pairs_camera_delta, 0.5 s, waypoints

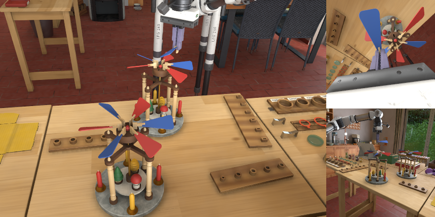R 46 -208 890, -5 82 57, -90 -29 34, 3. Base. Camera 703, 5 -80 -59

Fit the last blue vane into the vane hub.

position x=-61 y=+42 z=+39 rotation rx=+0.1 ry=-6.5 rz=-3.8 grip=-3
